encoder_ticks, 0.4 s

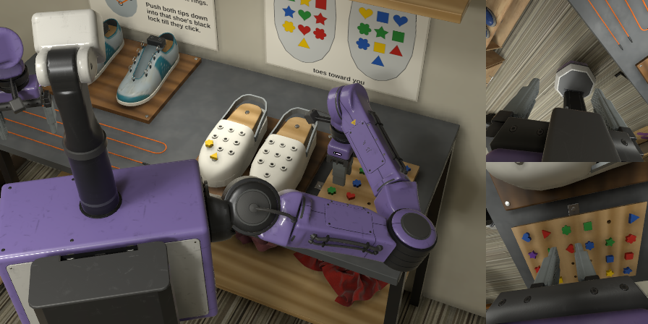R joints 137 115 47 118 32 124 -90, 346 -493 71, 0 1 -100, 83 -56 0, 29. L joints 151 38 44 112 -22 -91 76, 438 175 247, 0 0 -100, 0 -100 0, 94. Torso joints 701. Base. Camera -782 -146 1263, 71 -8 -70, -15 -99 -4
3610,3358,2588,3392,2412,3459,1024,29,3761,2485,2543,3324,1798,1017,2913,94,701,0,0,2048

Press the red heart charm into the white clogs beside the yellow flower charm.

3601,3404,2525,3356,2395,3362,1025,29,3762,2485,2543,3325,1797,1017,2914,94,701,0,0,2048
